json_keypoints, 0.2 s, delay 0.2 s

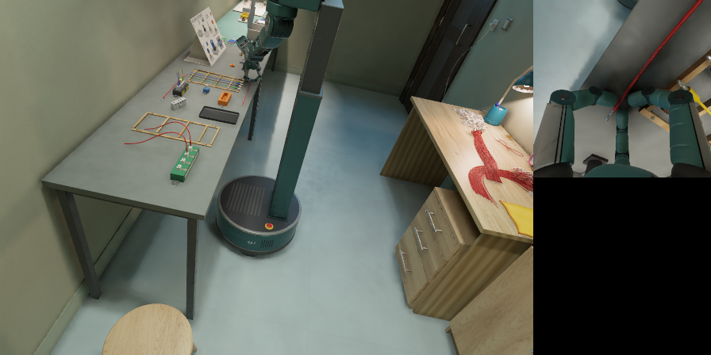R 232 -492 798, 0 -1 -100, 99 16 0, 20, tips 0 -18 136, 16 9 136, -16 9 136. Base. Camera -4 1475 1620, 0 -78 -62, -98 -13 16
{"arm": {"points": [231.5, -491.3, 917.6, 212.2, -495.4, 797.5, 251.4, -489.1, 797.6], "thumb": [0.0, -18.3, 136.2], "index": [15.7, 9.1, 136.1], "middle": [-15.6, 9.0, 136.3]}, "base": [0.0, 0.0, 0.000]}

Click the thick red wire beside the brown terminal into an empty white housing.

{"arm": {"points": [231.7, -492.2, 913.6, 214.5, -494.9, 793.6, 249.0, -489.4, 793.6], "thumb": [0.0, -15.3, 136.1], "index": [12.7, 7.6, 136.0], "middle": [-12.5, 7.5, 136.2]}}
